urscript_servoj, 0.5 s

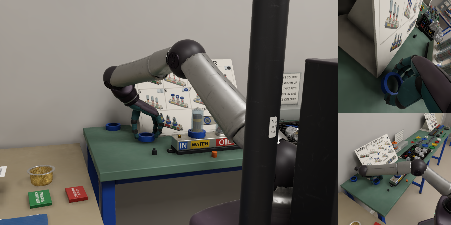R joints -17 55 -1 50 -35 87 110, 681 63 26, 0 0 -100, 3 -100 0, 51, tips 15 15 124, 21 80 125, 4 82 125, -12 75 121, -27 76 109. Torso joints 584. Base. Camera -508 519 409, 88 -41 -23, -41 -91 2
servoj([-0.2929, 0.9542, -0.0227, 0.8679, -0.6069, 1.5121, 1.9113])
rq_move(120)
set_thumb([0.015, 0.015, 0.124])
set_index([0.021, 0.080, 0.125])
set_middle([0.004, 0.082, 0.125])
set_ring([-0.012, 0.075, 0.121])
set_little([-0.027, 0.076, 0.109])
set_torso([0.584])
set_base([0.000, 0.000, 0.0000])

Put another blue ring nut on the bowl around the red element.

servoj([-0.1979, 0.6179, 0.0233, 1.1609, -0.6765, 1.3542, 1.6288])
rq_move(159)
set_thumb([0.016, 0.035, 0.120])
set_index([0.020, 0.066, 0.123])
set_middle([0.005, 0.074, 0.124])
set_base([0.000, 0.000, 0.0001])
